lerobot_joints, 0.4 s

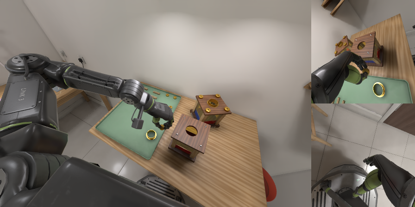R joints -35 14 -5 41 -92 8 -134, -63 -311 445, 37 52 -77, -37 -67 -64, 96, tips 15 -12 123, 21 106 124, 4 106 125, -13 107 122, -28 104 102. L joints 102 52 -106 136 78 -45 21, 330 74 1009, 0 0 -100, -38 92 0, 10, tips 15 -35 123, 24 -59 124, 6 -61 124, -10 -42 56, -22 -41 51. Torso joints 457. Base. Head 19 48. Camera 94 26 1424, 63 22 -74, 32 -95 0
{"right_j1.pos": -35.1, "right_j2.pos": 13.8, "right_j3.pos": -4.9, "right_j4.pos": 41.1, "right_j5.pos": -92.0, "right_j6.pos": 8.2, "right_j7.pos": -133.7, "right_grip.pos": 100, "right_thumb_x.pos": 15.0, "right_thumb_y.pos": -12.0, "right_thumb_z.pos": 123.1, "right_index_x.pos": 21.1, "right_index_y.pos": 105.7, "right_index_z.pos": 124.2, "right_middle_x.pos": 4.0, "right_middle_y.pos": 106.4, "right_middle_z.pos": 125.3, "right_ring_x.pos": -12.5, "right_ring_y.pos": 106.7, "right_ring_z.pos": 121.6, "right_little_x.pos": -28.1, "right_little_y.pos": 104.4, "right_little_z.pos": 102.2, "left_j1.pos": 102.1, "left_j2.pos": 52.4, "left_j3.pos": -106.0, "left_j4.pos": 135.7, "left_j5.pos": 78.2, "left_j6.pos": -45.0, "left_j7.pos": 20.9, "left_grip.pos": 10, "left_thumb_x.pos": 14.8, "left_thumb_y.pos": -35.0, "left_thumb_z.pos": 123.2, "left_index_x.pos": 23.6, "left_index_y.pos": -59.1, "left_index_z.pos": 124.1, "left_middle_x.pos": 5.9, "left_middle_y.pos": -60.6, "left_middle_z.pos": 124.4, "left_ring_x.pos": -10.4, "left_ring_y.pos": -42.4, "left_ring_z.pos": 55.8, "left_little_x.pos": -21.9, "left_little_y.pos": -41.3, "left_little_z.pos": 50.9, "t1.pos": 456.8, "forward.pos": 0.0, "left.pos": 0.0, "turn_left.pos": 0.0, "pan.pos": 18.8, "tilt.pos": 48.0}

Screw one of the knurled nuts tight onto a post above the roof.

{"right_j1.pos": -35.2, "right_j2.pos": 13.9, "right_j3.pos": -5.0, "right_j4.pos": 41.2, "right_j5.pos": -92.2, "right_j6.pos": 8.1, "right_j7.pos": -133.3, "right_grip.pos": 100, "right_thumb_x.pos": 14.9, "right_thumb_y.pos": -12.0, "right_thumb_z.pos": 123.1, "right_index_x.pos": 21.1, "right_index_y.pos": 105.6, "right_index_z.pos": 124.3, "right_middle_x.pos": 3.9, "right_middle_y.pos": 106.3, "right_middle_z.pos": 125.3, "right_ring_x.pos": -12.6, "right_ring_y.pos": 106.7, "right_ring_z.pos": 121.6, "right_little_x.pos": -28.2, "right_little_y.pos": 104.3, "right_little_z.pos": 102.2, "left_j1.pos": 103.6, "left_j2.pos": 44.9, "left_j3.pos": -101.6, "left_j4.pos": 135.2, "left_j5.pos": 67.8, "left_j6.pos": -55.1, "left_j7.pos": 50.3, "left_grip.pos": 1, "left_thumb_x.pos": 17.2, "left_thumb_y.pos": -50.7, "left_thumb_z.pos": 117.7, "left_index_x.pos": 22.4, "left_index_y.pos": -53.0, "left_index_z.pos": 121.8, "left_middle_x.pos": 5.3, "left_middle_y.pos": -52.8, "left_middle_z.pos": 120.8, "left_ring_x.pos": -10.2, "left_ring_y.pos": -42.3, "left_ring_z.pos": 55.7, "left_little_x.pos": -21.5, "left_little_y.pos": -41.3, "left_little_z.pos": 50.8, "t1.pos": 456.5, "forward.pos": 0.1, "left.pos": 0.0, "turn_left.pos": 0.0, "pan.pos": 18.8, "tilt.pos": 48.0}
